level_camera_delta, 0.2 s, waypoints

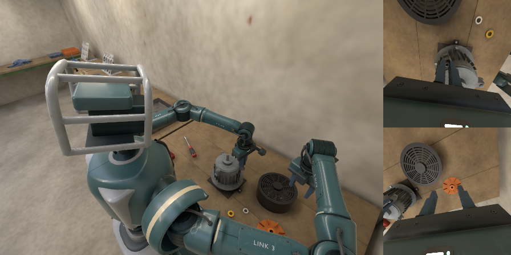R 348 617 372, -1 100 1, 51 1 -86, 50. L 188 694 574, 1 100 -1, -83 0 -55, 9. Base. Camera 869, -6 61 79, 100 10 0

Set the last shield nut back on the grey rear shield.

R500500500 L500498500500500500491
